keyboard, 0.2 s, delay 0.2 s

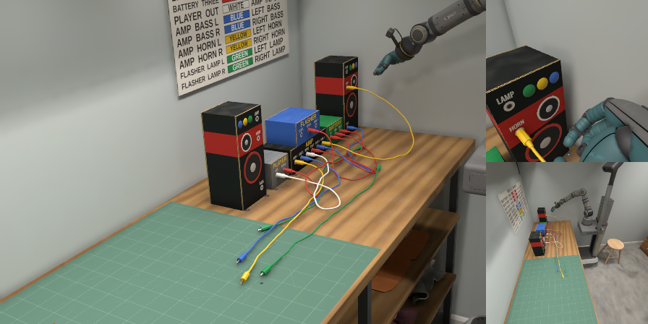R 398 448 1892, -71 70 -4, 12 18 98, 7, tips 15 25 90, 15 53 92, 5 36 62. Base. Camera 664, -3 35 93, 100 7 0

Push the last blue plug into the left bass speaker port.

> d15 f4 s10 i3 q5 l5
